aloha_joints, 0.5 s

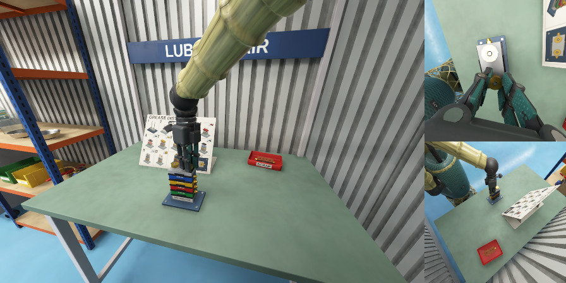R joints 167 -4 31 105 -3 -62 163, 586 70 170, -1 1 -100, 76 -65 -1, 23. Torso joints 409. Base. Camera 143 -2 435, 93 -2 -38, -3 -100 0
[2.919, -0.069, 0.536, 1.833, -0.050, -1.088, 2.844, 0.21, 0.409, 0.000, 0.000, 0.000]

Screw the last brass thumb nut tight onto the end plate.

[2.924, -0.077, 0.530, 1.832, -0.041, -1.091, 2.864, 0.35, 0.409, 0.000, 0.000, 0.000]
